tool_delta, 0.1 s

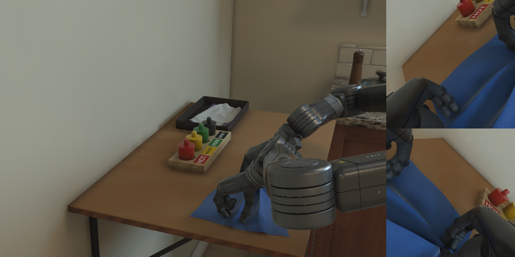R 182 617 1169, -4 100 1, -98 -4 21, 6, tips 16 38 123, 23 59 125, 6 60 125, -10 41 62, -21 40 56. L 109 615 1008, -3 100 2, 82 4 -57, 26, tips 15 -26 125, 24 -67 126, 6 -66 125, -10 -40 66, -21 -39 60. Base. Camera 1531, 0 36 93, 100 -1 0

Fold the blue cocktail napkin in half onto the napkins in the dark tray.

R500499502500500500509t499495501i500503500m500502500r499500502l500499504 L503499492501500500509t500507500i500498500m500498500r500500500l500500500 B500500500
